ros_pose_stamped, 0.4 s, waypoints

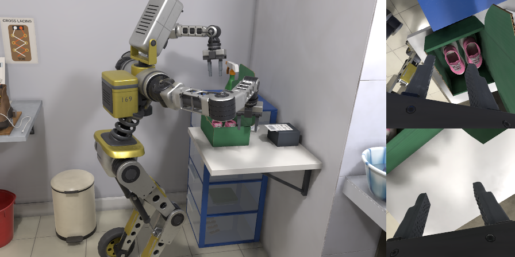R 386 -318 136, 18 17 -97, 77 -64 3, 59. L 463 73 271, -1 -22 -98, 62 -77 17, 42. Base. Camera -587 -1498 722, 48 80 -37, 87 -49 5
right_pose: {position: {x: 0.3862, y: -0.3177, z: 0.1365}, orientation: {x: -0.898, y: -0.423, z: -0.118, w: 0.037}}
right_gripper: {position: 0.0595}
left_pose: {position: {x: 0.4630, y: 0.0725, z: 0.2713}, orientation: {x: 0.939, y: 0.326, z: -0.040, w: 0.104}}
left_gripper: {position: 0.0420}
base: {forward: 0.0000, left: 0.0000, turn_left: 0.000}

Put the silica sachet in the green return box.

right_pose: {position: {x: 0.4441, y: -0.3740, z: 0.1382}, orientation: {x: -0.927, y: -0.337, z: -0.155, w: 0.053}}
right_gripper: {position: 0.0682}
left_pose: {position: {x: 0.4903, y: 0.0599, z: 0.2764}, orientation: {x: 0.884, y: 0.461, z: -0.042, w: 0.068}}
left_gripper: {position: 0.0280}
base: {forward: 0.0005, left: 0.0000, turn_left: 0.000}
